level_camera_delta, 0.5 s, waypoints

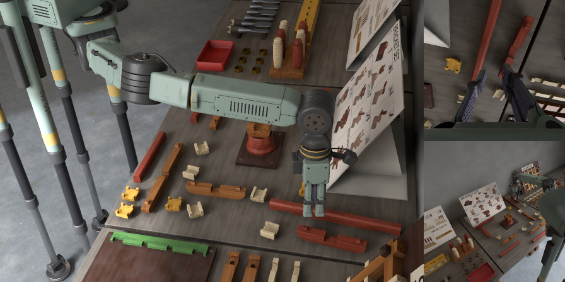R 151 855 860, 0 100 1, -4 1 -100, 32. Base. Camera 939, -5 61 79, 100 8 0

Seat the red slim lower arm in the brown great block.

R512514464499541500500
